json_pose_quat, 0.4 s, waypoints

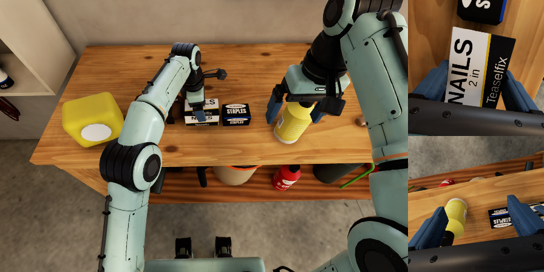R 297 -210 1188, 0 0 -100, 0 100 0, 94. L 483 -3 1002, 7 -17 -98, -100 0 -7, 79. Camera 26 -2 1540, 53 -1 -85, -2 -100 0
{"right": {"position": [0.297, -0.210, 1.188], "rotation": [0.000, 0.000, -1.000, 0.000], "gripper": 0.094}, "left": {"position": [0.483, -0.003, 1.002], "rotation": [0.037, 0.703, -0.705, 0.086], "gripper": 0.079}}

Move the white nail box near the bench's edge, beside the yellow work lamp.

{"right": {"position": [0.297, -0.209, 1.189]}, "left": {"position": [0.403, 0.047, 1.005], "gripper": 0.070}}
